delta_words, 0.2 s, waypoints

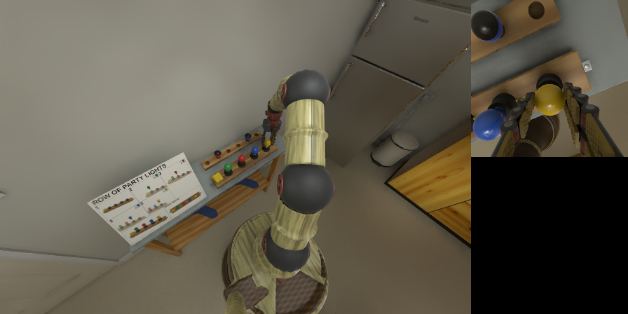R 200 819 671, 0 100 0, 97 0 25, 42. Camera 923, 0 83 56, 100 0 0

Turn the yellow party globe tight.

R near 1 open 22
